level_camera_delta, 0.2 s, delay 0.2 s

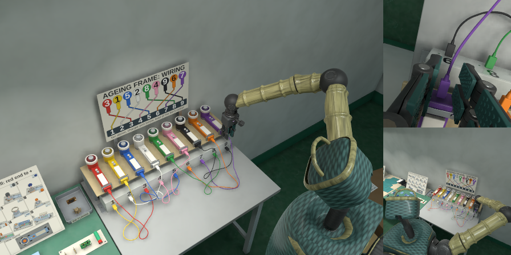R 228 1316 1363, -1 100 5, -82 1 -57, 26. Camera 1464, 1 68 73, 100 -2 0

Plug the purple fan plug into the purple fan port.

R511458466499500500500
